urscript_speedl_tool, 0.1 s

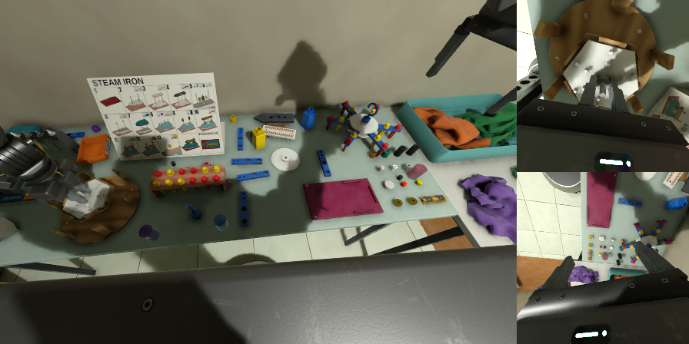R 375 206 317, 0 100 1, -43 0 90, 110. L -548 540 256, 0 100 0, -11 0 99, 23. Base. Camera 1448, 0 84 54, 100 0 0

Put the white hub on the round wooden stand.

speedl(in_tool([0.000, 0.000, 0.000, 0.00, 0.00, 0.00]), a=5) # right
rq_move(0) # right
speedl(in_tool([0.002, -0.008, 0.000, 0.00, 0.00, 0.00]), a=5) # left
rq_move(154) # left
set_base([0.000, 0.000, 0.00])
